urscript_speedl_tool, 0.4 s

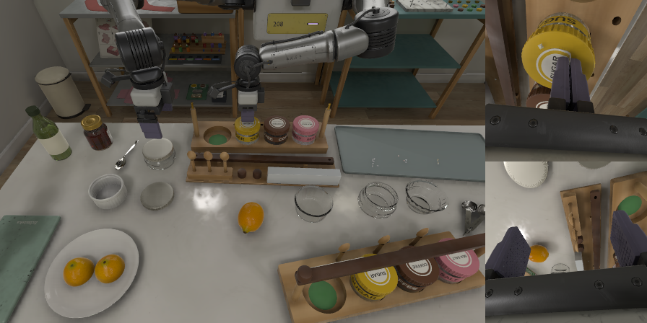R -204 433 536, 0 100 0, 6 0 100, 94. L 13 551 691, 0 100 -9, 2 9 100, 0. Base. Camera 646, 0 74 68, 100 1 0

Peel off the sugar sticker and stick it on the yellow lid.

speedl(in_tool([0.000, 0.000, 0.000, 0.00, 0.00, 0.00]), a=5) # right
rq_move(0) # right
speedl(in_tool([0.001, 0.001, 0.017, -0.31, 0.02, -0.01]), a=5) # left
rq_move(254) # left
set_base([0.000, 0.000, 0.000])
